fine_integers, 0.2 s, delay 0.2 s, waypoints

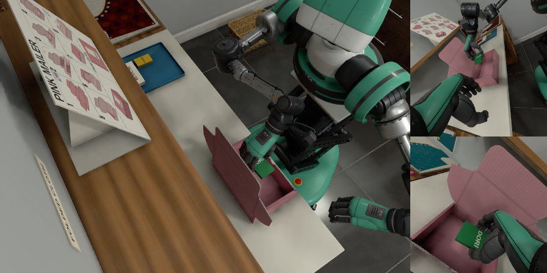R 476 163 939, 0 6 -100, 100 10 1, 46, tips 14 14 124, 21 75 126, 4 76 125, -13 75 121, -28 71 109. L 372 431 968, 9 -15 -98, -48 86 -18, 47, tips 15 -16 124, 21 -78 125, 4 -78 125, -13 -78 121, -28 -81 109. Base. Camera 869 471 1884, -27 -43 -86, -85 52 1
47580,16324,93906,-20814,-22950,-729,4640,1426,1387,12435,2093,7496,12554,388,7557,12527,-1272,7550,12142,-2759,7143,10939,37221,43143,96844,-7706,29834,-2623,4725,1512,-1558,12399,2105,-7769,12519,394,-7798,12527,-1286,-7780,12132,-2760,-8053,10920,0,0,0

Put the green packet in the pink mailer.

48483,21994,91726,-21762,-21988,-916,3218,1427,3195,12142,2119,6472,12419,419,7153,12462,-1251,7308,12131,-2763,7126,10939,37195,43132,96800,-7709,29835,-2643,4622,1493,-1513,12385,2099,-7742,12516,397,-7814,12531,-1283,-7849,12130,-2772,-8099,10893,-7,57,1
